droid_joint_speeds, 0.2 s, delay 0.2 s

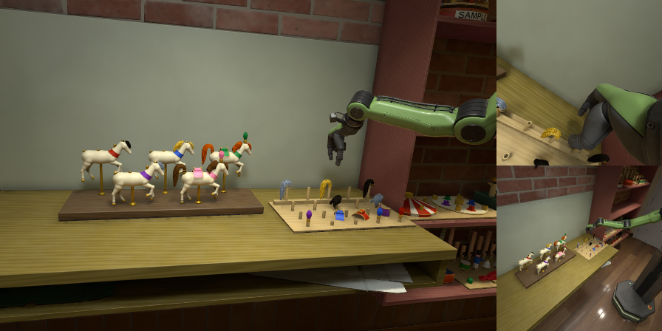R joints 29 39 63 -74 54, 541 -591 163, -1 -8 -100, 37 -93 7, 25, tips 15 19 124, 15 75 125, 6 44 74, -10 40 66. Torso joints 811. Base. Camera 604 588 412, 18 -95 -25, -98 -21 7

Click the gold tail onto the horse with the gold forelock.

[0.02, -0.02, -0.09, 0.09, -0.02, 0.73, 0.000, 0.000, 0.000, 0.000, 0.000, 0.000, 0.000, 0.000, 0.000, 0.000, 0.000, 0.000, 0.000, 0.000, 0.000, 0.00]
